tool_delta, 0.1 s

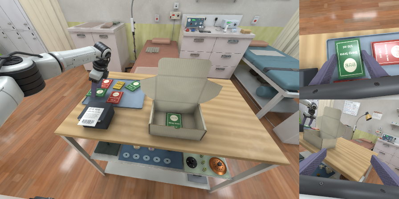R 495 317 30, -39 7 92, 91 -13 40, 128. L -321 417 523, -41 91 3, 6 0 100, 72. Base. Head 11 43. Camera 1268, 0 68 73, 100 0 0

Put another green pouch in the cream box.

R500500500 L504483459497500506497 B500500500 E499500
